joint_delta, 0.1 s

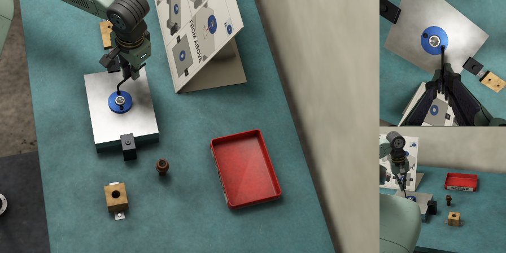R joints -68 111 67 107 63 104 100, 640 62 114, 0 0 -100, -54 84 0, 4. Torso joints 520. Base. Camera 552 -738 1443, 13 42 -90, 98 -21 4

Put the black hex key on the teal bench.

R504506496491495507500497 B500500500
